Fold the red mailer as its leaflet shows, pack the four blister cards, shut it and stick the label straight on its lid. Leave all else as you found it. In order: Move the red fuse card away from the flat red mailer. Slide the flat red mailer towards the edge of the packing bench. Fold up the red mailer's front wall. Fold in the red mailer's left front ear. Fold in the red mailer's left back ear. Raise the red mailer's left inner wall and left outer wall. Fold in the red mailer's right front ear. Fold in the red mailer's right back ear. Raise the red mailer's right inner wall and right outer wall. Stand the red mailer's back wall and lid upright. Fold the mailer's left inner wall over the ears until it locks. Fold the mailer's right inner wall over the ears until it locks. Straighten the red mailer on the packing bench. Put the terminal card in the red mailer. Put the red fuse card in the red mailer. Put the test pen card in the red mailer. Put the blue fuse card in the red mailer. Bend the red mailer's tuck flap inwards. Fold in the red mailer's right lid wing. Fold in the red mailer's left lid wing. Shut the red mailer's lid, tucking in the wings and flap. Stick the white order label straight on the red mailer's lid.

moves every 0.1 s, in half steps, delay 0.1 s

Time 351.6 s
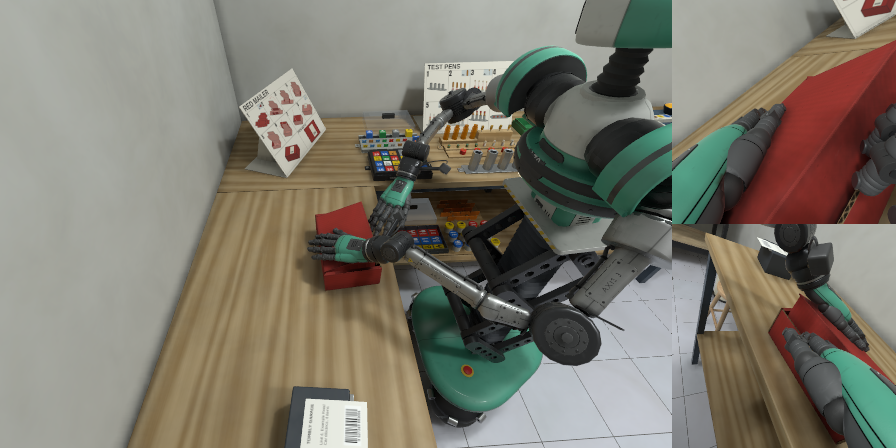C544 R545665419507598482436491424030t556604574i527643597m504653602r481643598l461620589e603614517 L503671390483595525589526463029t556396574i527356597m505347602r483354597l460377585e599631314

R505482538r496504495 L499516502497500517500i501502502
R506484539r497504496 L499516502497502517500t501501500i501501501
R506484539r499503496 L497516501494502517500i501501501
R509486539r504498503 L496516500494500517500t500501500i501502502
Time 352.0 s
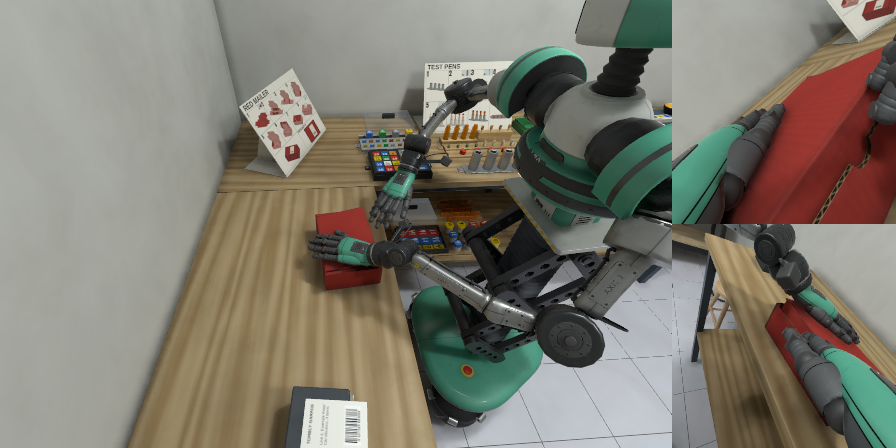C544 R546661427506598482435490425030t556604574i527643597m504653602r477649592l461620588e607605523 L502673390471593524585537462029t556396574i527357597m505347602r483354597l460377585e602634316

R509486539500500500500r505496505 L496514500497500517500t500501500i500502502
R506486539 L496512500497500517500
R507486538 L496512500495500516500
R508488536 L496512500495500516500i499501500
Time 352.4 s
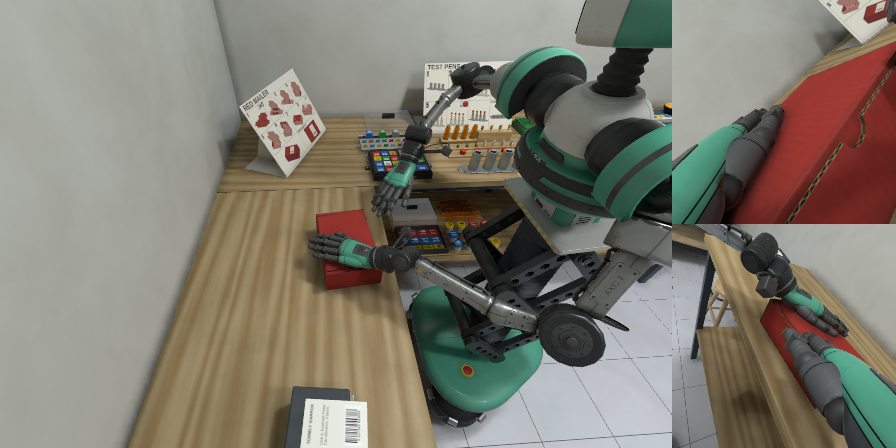C544 R548658435506598482435490425030t556604574i527643597m504653602r482645597l461620588e611593528 L500674390460589522580546462029t554396574i527358598m505347602r483354597l460377585e606637318

R505492522 Lt503501501
L500512500t501500501i500499499
Lt502500501
Lt499499500i500499499
